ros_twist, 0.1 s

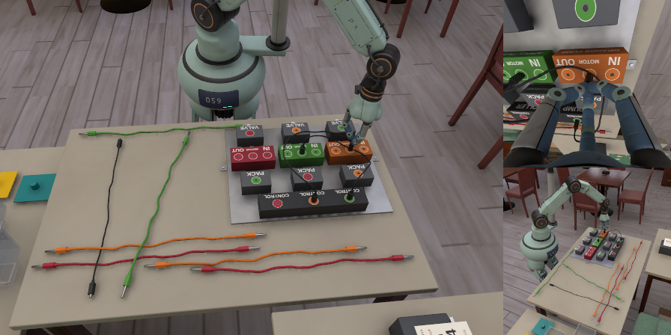R 338 429 96, 10 -10 -99, 45 89 -4, 0, tips 0 -4 146, 7 5 146, -5 6 147. Base. Camera 1131 138 884, -65 -1 -76, -3 100 1

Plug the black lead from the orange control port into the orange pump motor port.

twist: {linear: {x: 0.005, y: -0.002, z: 0.036}, angular: {x: 0.00, y: 0.00, z: 0.00}}
gripper: {position: 0.004}
thumb: {thumb_x: 0.000, thumb_y: -0.101, thumb_z: 0.021}
index: {index_x: 0.060, index_y: 0.040, index_z: 0.020}
middle: {middle_x: -0.080, middle_y: 0.050, middle_z: 0.021}
cmd_vel: {linear: {x: 0.000, y: 0.000}, angular: {z: 0.00}}
